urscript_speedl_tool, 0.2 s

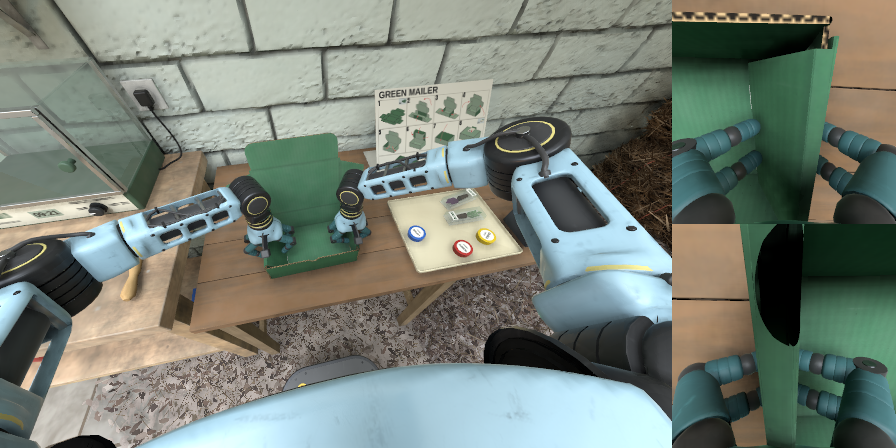R 39 594 376, -1 100 1, -97 -1 -22, 3, tips 19 -11 107, 19 8 106, -19 8 107, -19 -11 106. L -179 566 323, 1 100 0, -97 1 -24, 44, tips 18 31 117, 19 -30 117, -19 -30 117, -19 29 117. Base. Head -12 54. Camera 592, 0 81 59, 100 0 0

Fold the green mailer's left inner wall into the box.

speedl(in_tool([0.000, 0.000, 0.000, 0.00, 0.00, 0.00]), a=5) # right
rq_move(255) # right
set_thumb([0.000, 0.000, 0.000]) # right
set_index([0.000, 0.000, 0.000]) # right
set_middle([0.000, 0.000, 0.000]) # right
set_ring([0.000, 0.000, 0.000]) # right
speedl(in_tool([0.000, 0.015, 0.031, 0.00, 0.00, 0.00]), a=5) # left
rq_move(164) # left
set_thumb([0.000, -0.003, -0.009]) # left
set_index([0.000, 0.006, -0.008]) # left
set_middle([0.000, 0.005, -0.008]) # left
set_ring([0.000, -0.006, -0.007]) # left
set_base([0.000, 0.000, 0.00])
set_head([0.00, 0.00])
